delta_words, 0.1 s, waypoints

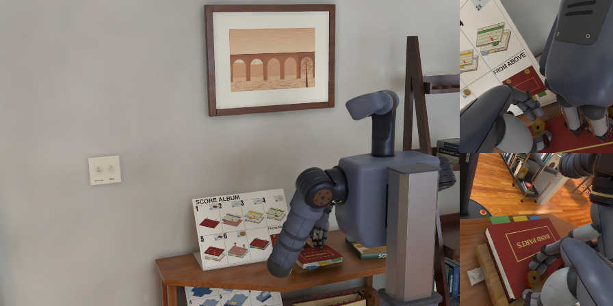R 361 817 1995, 0 100 0, -58 0 -81, 31, tips 15 24 124, 24 69 126, 6 70 125, -10 40 66, -22 39 59. L 258 816 1961, 0 100 0, 54 0 -84, 26, tips 20 -29 124, 24 -70 125, 6 -70 125, -10 -40 66, -21 -39 59. Base. Camera 886, -1 20 98, 100 3 0

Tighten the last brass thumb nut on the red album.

R right 0 tipaway 0 close 2t500503500i500497500m500498500r500500500l500500499 L left 1 tipaway 0 close 16t495497499i500502500m500502500r500500500l500500500 B500500501
